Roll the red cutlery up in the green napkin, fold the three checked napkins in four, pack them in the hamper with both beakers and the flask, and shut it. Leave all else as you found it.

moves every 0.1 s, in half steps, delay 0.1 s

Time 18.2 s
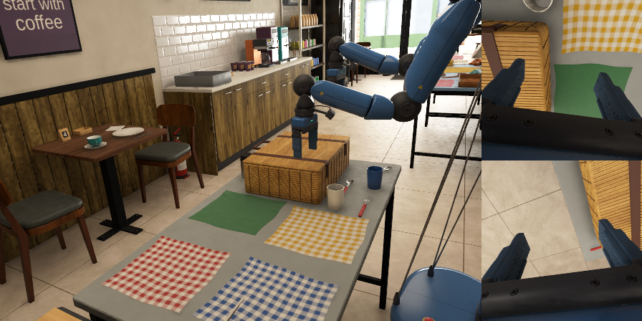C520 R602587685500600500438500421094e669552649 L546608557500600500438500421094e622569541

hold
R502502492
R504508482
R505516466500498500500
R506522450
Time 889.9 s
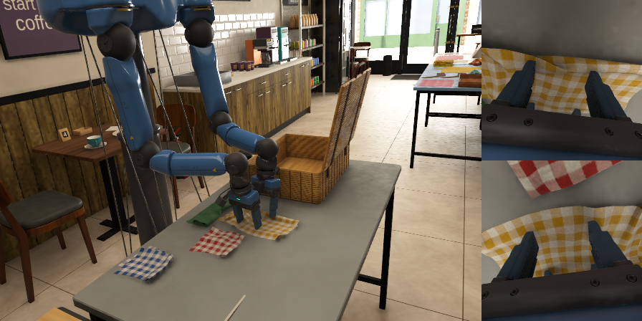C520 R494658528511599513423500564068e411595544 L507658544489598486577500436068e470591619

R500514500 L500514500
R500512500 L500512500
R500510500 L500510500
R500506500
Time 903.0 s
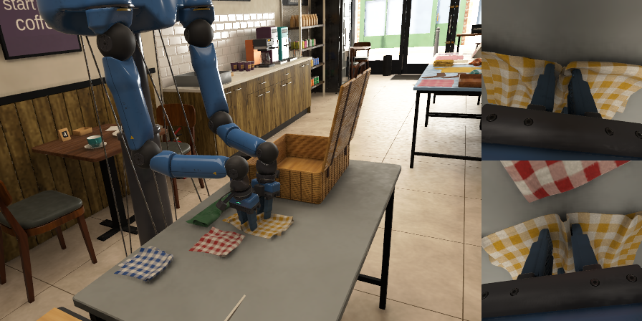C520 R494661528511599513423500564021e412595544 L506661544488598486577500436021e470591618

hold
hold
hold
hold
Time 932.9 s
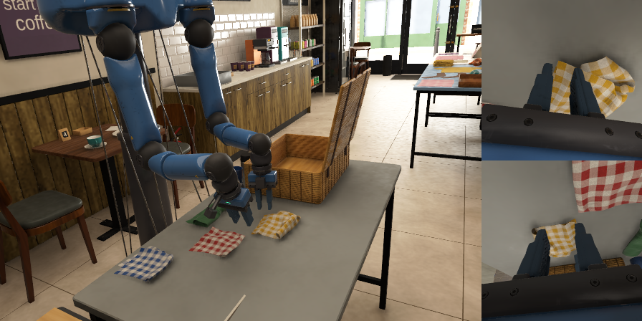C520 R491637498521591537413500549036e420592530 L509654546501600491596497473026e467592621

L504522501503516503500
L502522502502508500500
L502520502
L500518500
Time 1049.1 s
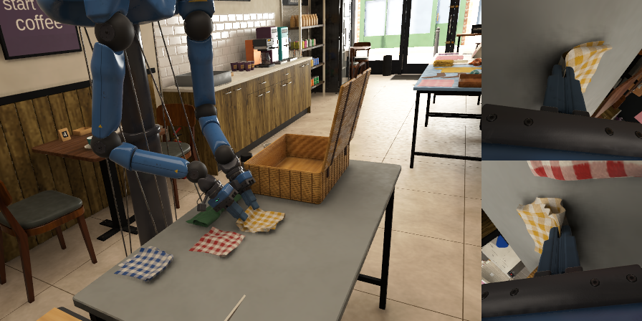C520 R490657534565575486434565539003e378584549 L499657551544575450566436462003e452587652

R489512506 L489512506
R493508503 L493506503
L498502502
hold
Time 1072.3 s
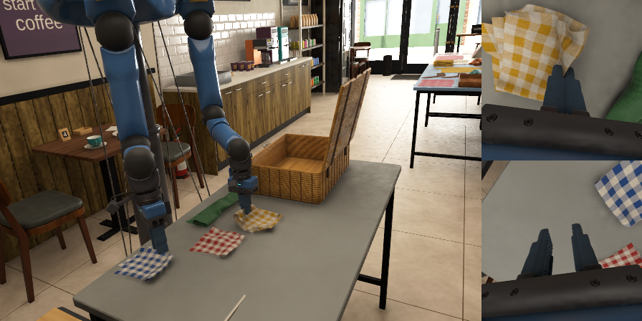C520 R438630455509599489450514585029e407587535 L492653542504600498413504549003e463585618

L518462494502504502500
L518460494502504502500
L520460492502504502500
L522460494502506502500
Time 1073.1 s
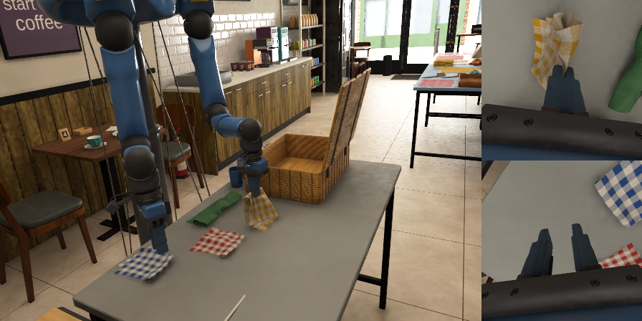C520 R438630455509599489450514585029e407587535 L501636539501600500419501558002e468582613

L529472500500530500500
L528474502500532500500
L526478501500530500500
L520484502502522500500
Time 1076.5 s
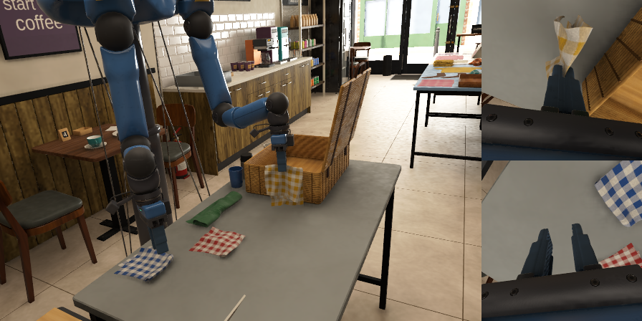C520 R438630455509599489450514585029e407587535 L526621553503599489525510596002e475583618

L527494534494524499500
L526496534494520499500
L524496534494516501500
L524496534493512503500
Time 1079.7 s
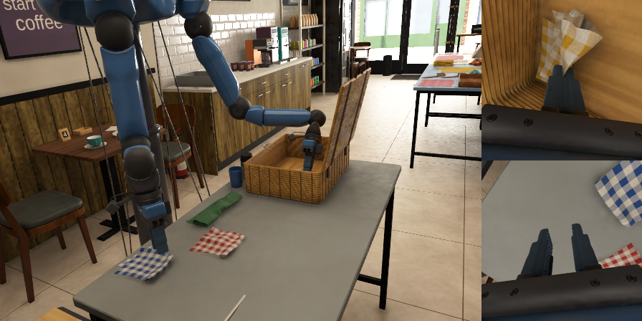C520 R438630455509599489450514585029e407587535 L553645595474585454541553574002e491580635

hold
hold
hold
hold
L497492495
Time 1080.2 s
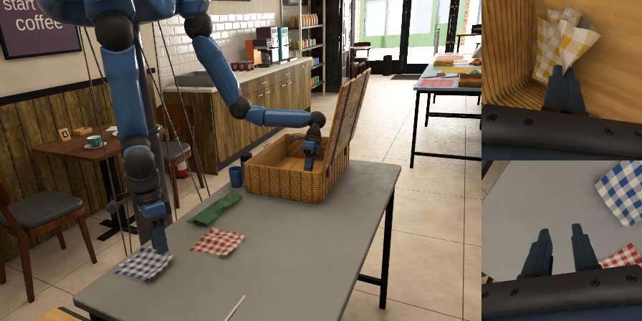C520 R438630455509599489450514585029e407587535 L553646596475585454542553574002e491580635

L494486491502500498500
L492482488504500499500
L493480486504500499500
L491478486502500498500
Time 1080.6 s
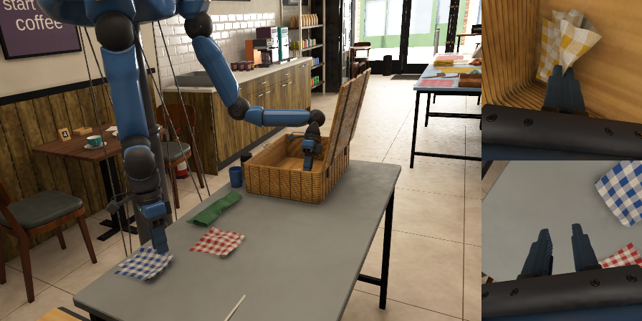C520 R438630455509599489450514585029e407587535 L552644594475586455542551575002e489581634

L491478486502500498500
L493480486505500497500
L493482486505500497500
L491482486504500499500
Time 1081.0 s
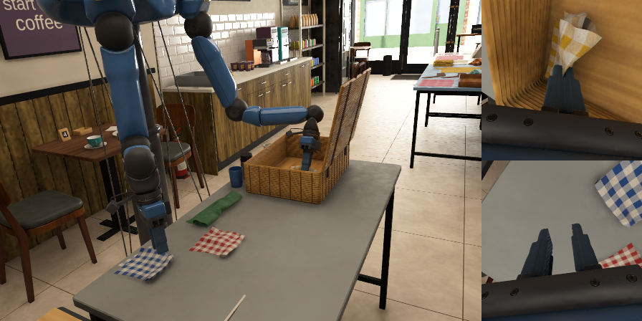C520 R438630455509599489450514585029e407587535 L550639591477588458543548577002e486582633

L491482484504500499500
L493484484505500497500
L493486486505500497500
L492486488505500497500
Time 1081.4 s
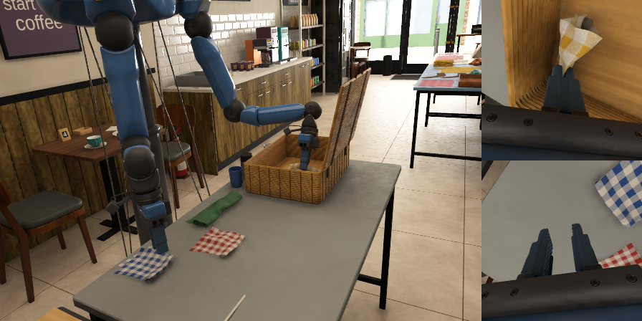C520 R438630455509599489450514585029e407587535 L549635587479590461543544579002e484583632

L494488491505500497500
L495494493
hold
hold
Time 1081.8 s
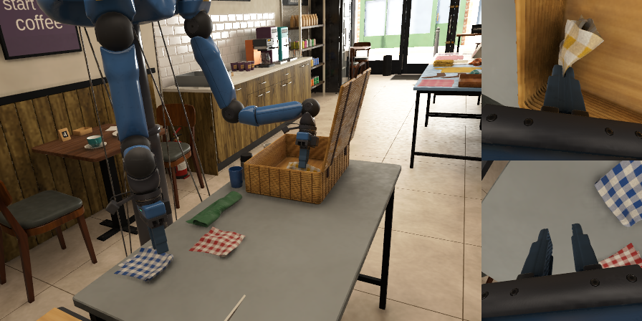C520 R438630455509599489450514585029e407587535 L547633585481591464544540580002e483583631

hold
hold
hold
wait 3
L505504507498500502500
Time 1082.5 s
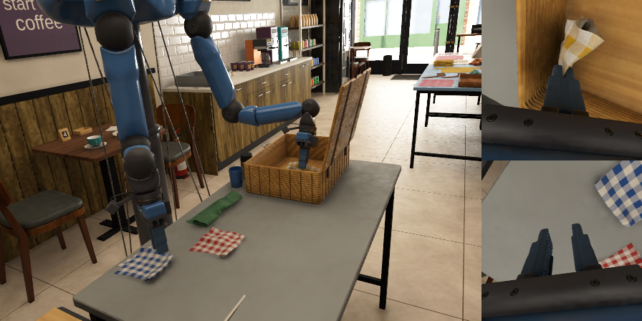C520 R438630455509599489450514585029e407587535 L547633585481591464544541580002e483583631

L507510514493500503500
L508512518491500504500
L510512519493500505500
L510512519493500505500
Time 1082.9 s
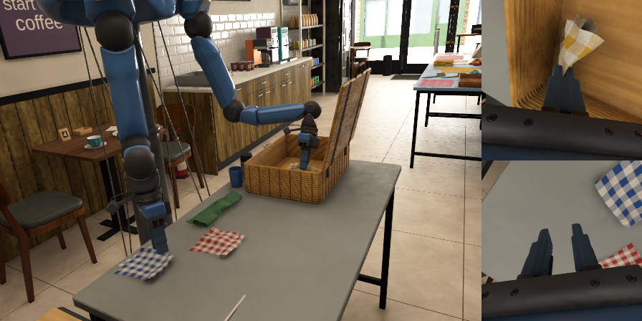C520 R438630455509599489450514585029e407587535 L549636589478589460543546578002e485582633

L508512518493500505500
L509516516493500503500
L509518514493500503500
L507518514495500503500
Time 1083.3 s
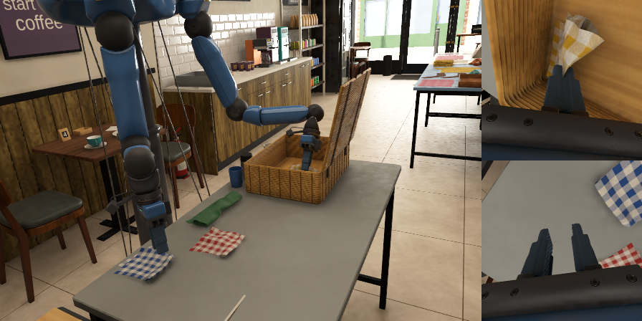C520 R438630455509599489450514585029e407587535 L551639592475586455542551575002e487582634

L507518516495500503500
L507518514495500503500
L507518514496500501500
L507518514496500501500
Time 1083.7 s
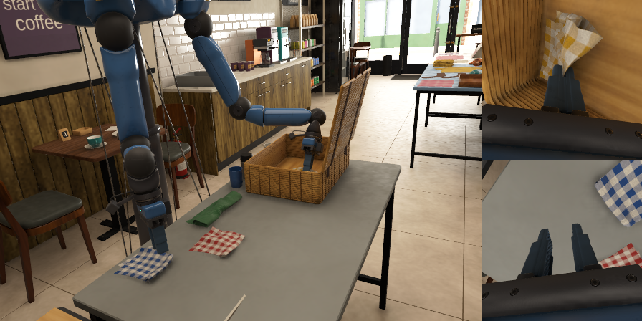C520 R438630455509599489450514585029e407587535 L553643595473584452540555573002e490581635

L507518514495500503500
L507518514495500503500
L507520514496500501500
L508518512498500502500
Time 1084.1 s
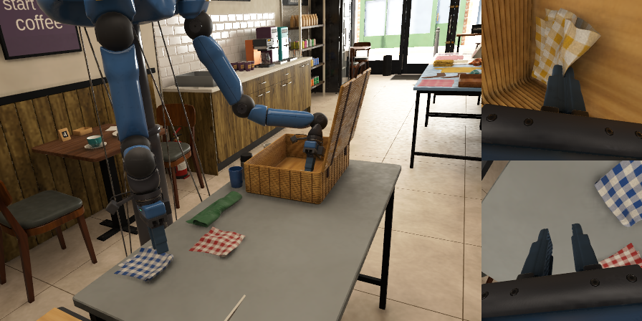C520 R438630455509599489450514585029e407587535 L554647598472581449539558571002e494579636

L506518511498500502500
L506518511
L506518511498500502500
L506518511
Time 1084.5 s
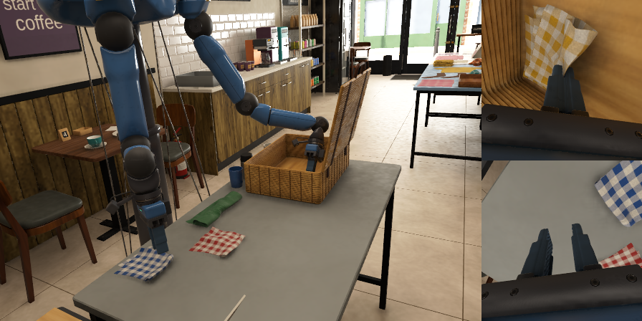C520 R438630455509599489450514585029e407587535 L556652601471580448539560570002e498577637

L506516509498500500500
L504516509498500500500
L504514509
hold
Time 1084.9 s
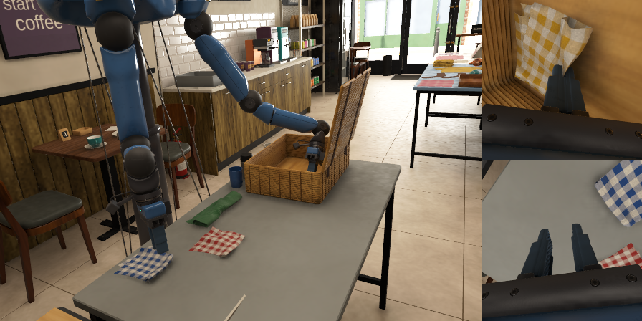C520 R438630455509599489450514585029e407587535 L557655603470579446539561569002e502575638

L500502502
hold
L498500500500500502500
hold
hold
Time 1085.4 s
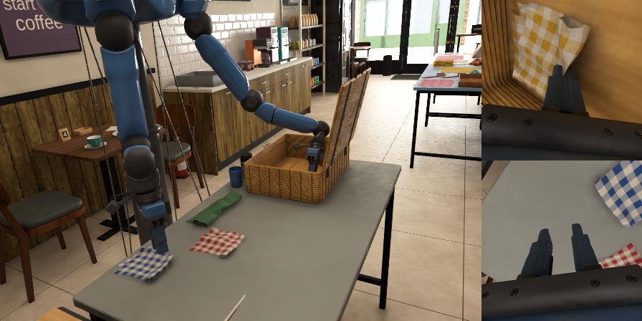C520 R438630455509599489450514585029e407587535 L557656603470579446538561569002e503574638

hold
hold
L502502502
L503506505
L503508505
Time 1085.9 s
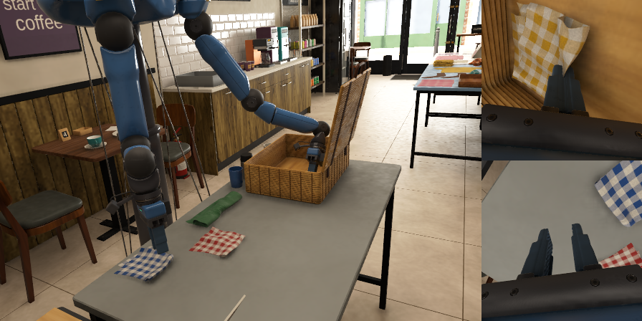C520 R438630455509599489450514585029e407587535 L557656603470579446538562569002e504574638

L502508502500500500512
L498502500
L495496495500500500524
L494492491
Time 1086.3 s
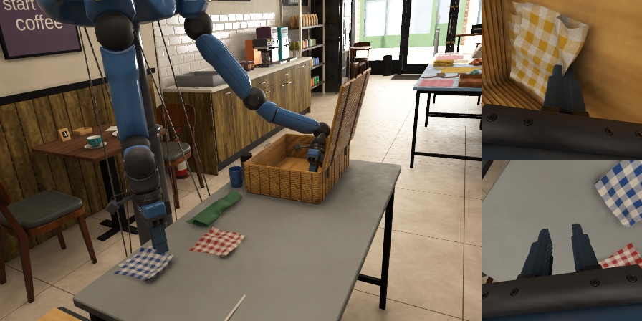C520 R438630455509599489450514585029e407587535 L558658604470579446538562569002e505573639

L494490491
L500486498
L505484507
L506482511
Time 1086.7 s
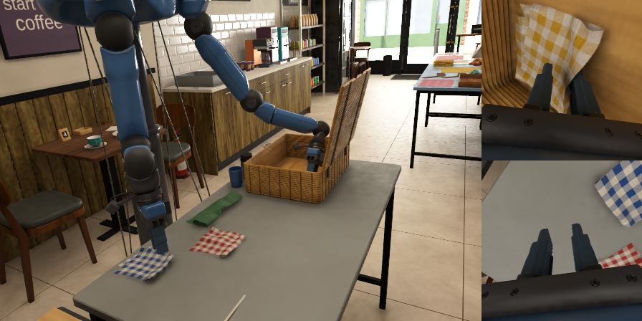C520 R438630455509599489450514585029e407587535 L557655602470579446538562569026e503574638

L505478513
L505476513502500498500
L504474511505500497500
L499472504512500492500
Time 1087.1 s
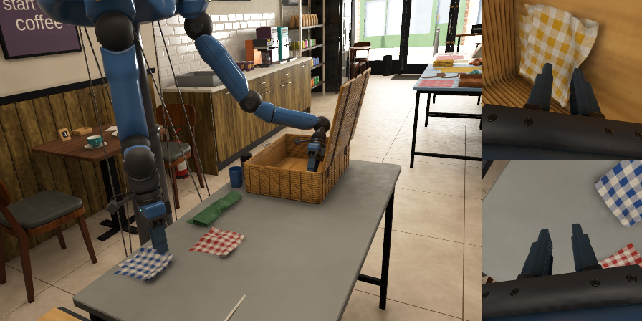C520 R438630455509599489450514585029e407587535 L558651605470579447538561569026e501575639

L494470501519500490500
L490468498523500488500
L491470496523500488500
L493476496519500490500
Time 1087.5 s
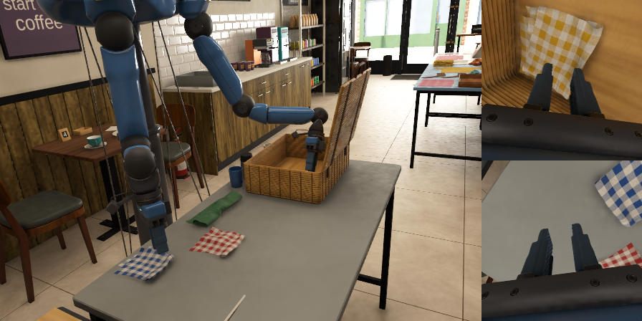C520 R438630455509599489450514585029e407587535 L557644606477587458542548577026e493580637

L494482499514500493500
hold
L500498500
L502500500500500500500
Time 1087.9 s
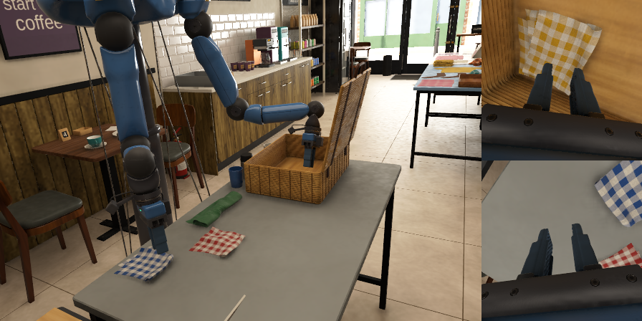C520 R438630455509599489450514585029e407587535 L556640605482593467545537581026e488582636

hold
L498498500
L493488496502498498500
L487476493505494495504
L480460490506490491500
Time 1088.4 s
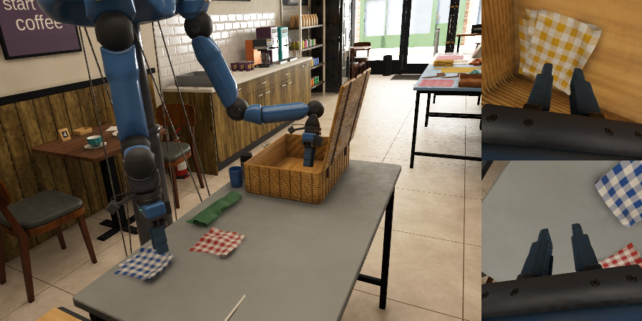C520 R438630455509599489450514585029e407587535 L556639605483593468544537582026e487582636

L474448488508488491507
L468442485510484490500
L464442478510480490503
L458452465509476494500
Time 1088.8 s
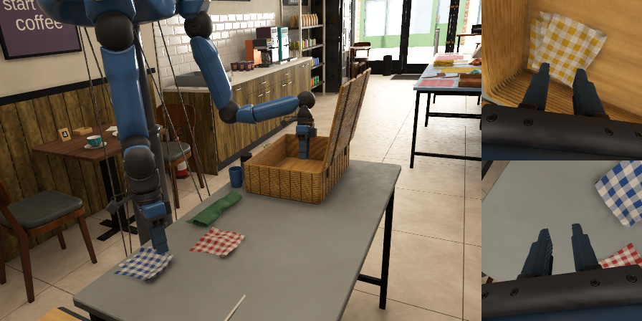C520 R438630455509599489450514585029e407587535 L550629602492596473539528588033e478585636

L455464454509470496500
L452480445508468500500
L451494441506468501504
L454500439505466503500
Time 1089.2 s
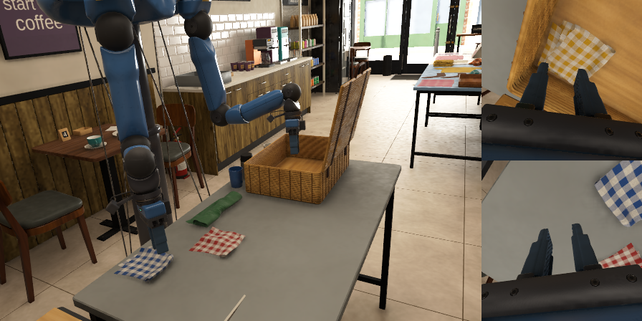C520 R438630455509599489450514585029e407587535 L541620593501598479519520596036e469586635

L453500441505466503500
L453500441505466503500
L452500439503466503504
L454504439503466503500
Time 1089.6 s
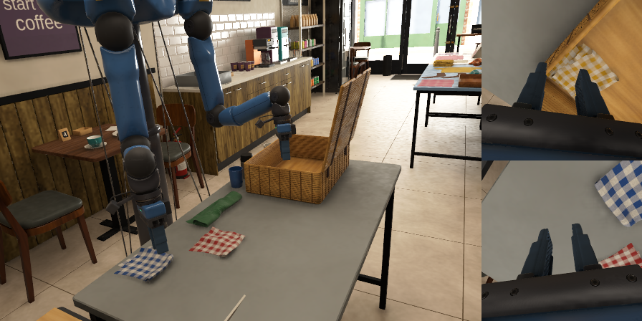C520 R438630455509599489450514585029e407587535 L530620580505599485494515599040e466587633

L455510441505466503500
L457516442505468505500
L459522440505468505500
L461528443505466507500
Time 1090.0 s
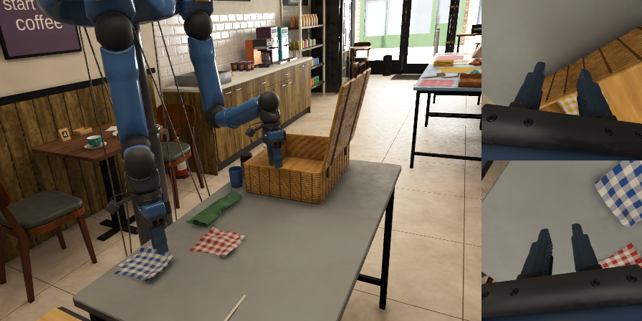C520 R438630455509599489450514585029e407587535 L520623566506599491468511594044e466586629

L461530443505466507500
L459532442505466507500
L461532443505468505500
L461532443505468505500
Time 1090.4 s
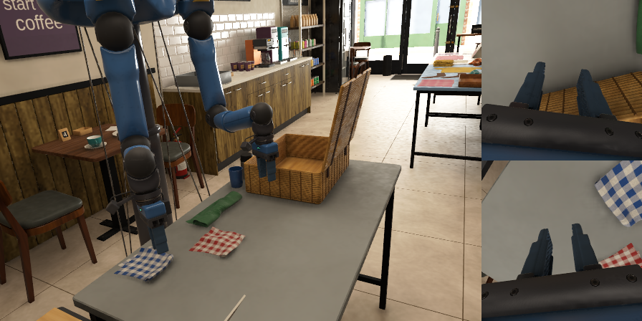C520 R438630455509599489450514585029e407587535 L511630553502600496445504583044e467585622

L461530443505466507500
L461530443505466507500
L461530445505468507500
L464528449503470505500
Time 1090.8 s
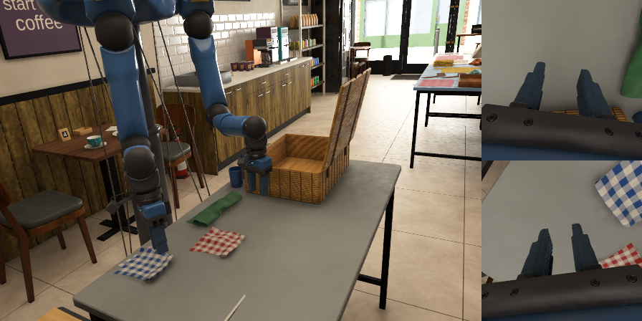C520 R438630455509599489450514585029e407587535 L502637540498600501425498566044e469582612

L470524457503474505500
L478516469502482502500
L484510478500488502500
L492506490500494502500
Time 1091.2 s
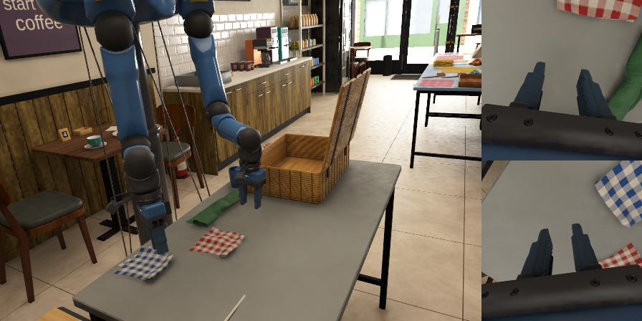C520 R438631455509599489450514585029e407587535 L496642531495600503414494551044e470578603

hold
hold
hold
hold
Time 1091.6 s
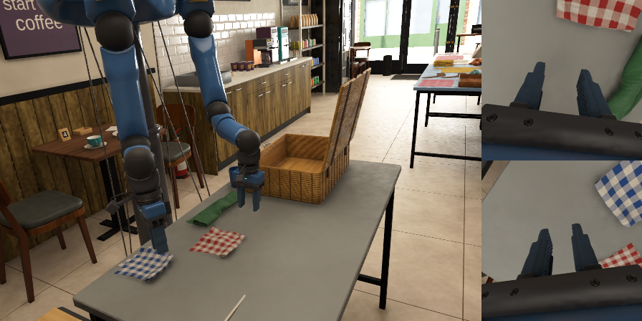C520 R438630455509599489450514585029e407587535 L494643529494600503413493548044e470578602

B500497500
B500489500
B500477500
B500466500
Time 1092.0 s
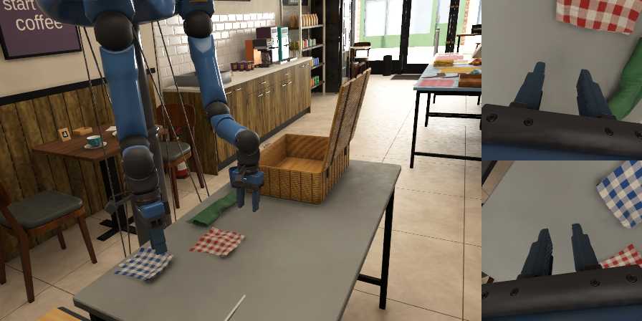C520 R437630453509599489450514585029e406587534 L493643528494600503413493548044e469578600

B500459500
B500456500
B500457499
B500463500
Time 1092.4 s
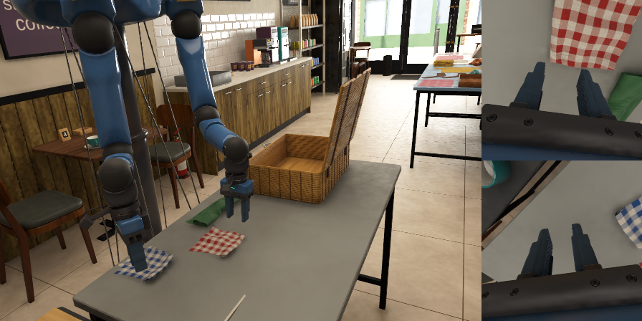C520 R427631436510599489450514585029e398587519 L484643510494600503413493548044e461578586

B500472500
B500483500
hold
hold
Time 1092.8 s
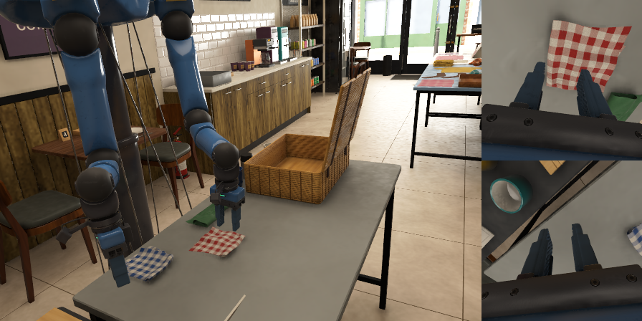C520 R422631426510599490450514585029e391587507 L478643500494600504413493549044e454578574

hold
hold
hold
hold
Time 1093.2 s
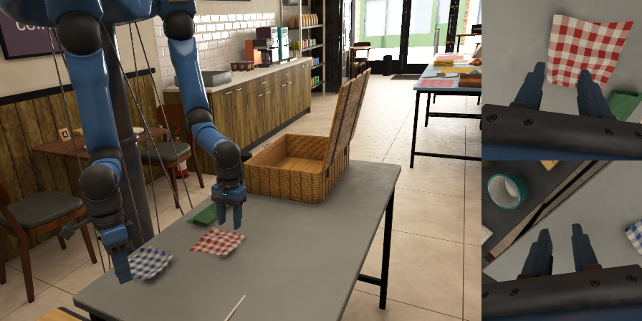C520 R423630428509599489450514585029e391587508 L479643502494600503413493549044e454578574

B500500500
hold
hold
hold
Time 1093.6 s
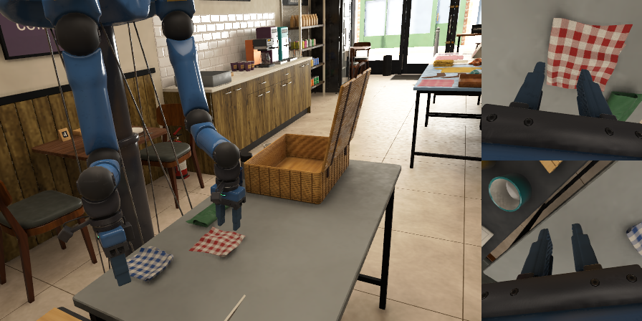C520 R422631427509599489450514585029e391587508 L479643501494600503413493549044e454578574

hold
L500512500
L502524500
L504534501
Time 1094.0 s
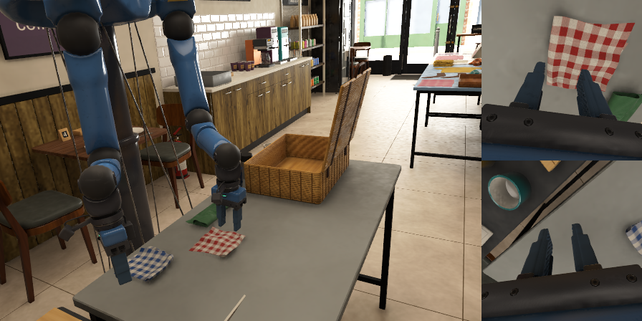C520 R422631427509599489450514585029e391587508 L479646502494600503413493549044e455578574

L504538501
L503540503
L503540503
L504534501
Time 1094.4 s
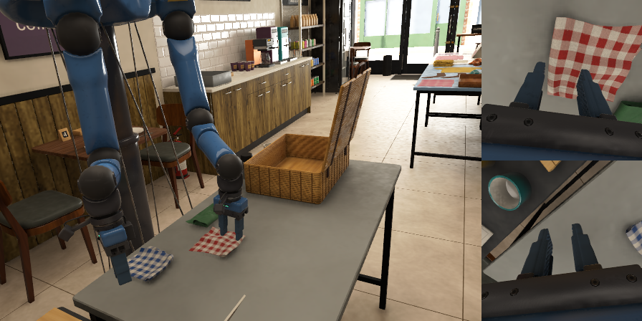C520 R422630427509599489450514585029e391587508 L480654502494600503413493549044e455577573

L502528498
L500522500
L500516502
L500514500
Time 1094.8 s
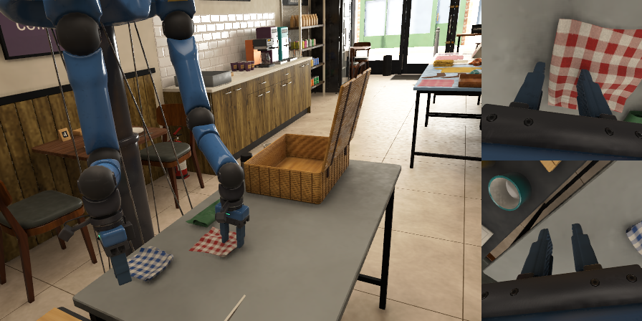C520 R422631427509599489450514585029e391587508 L480660502494600503413493549044e456576571

L500512500
hold
hold
L500502500500500500494
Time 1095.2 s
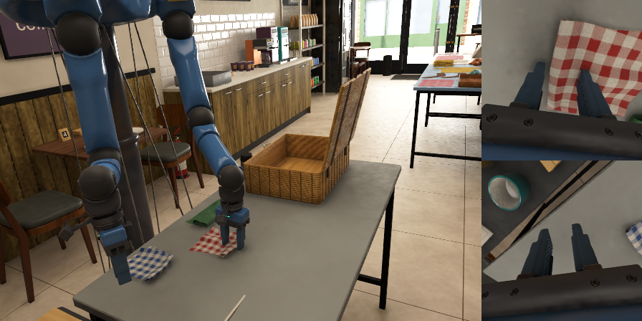C520 R422630427509599489450514585029e391587508 L481661502494600503413493549044e457575570

hold
hold
hold
L498502500500500500493
hold
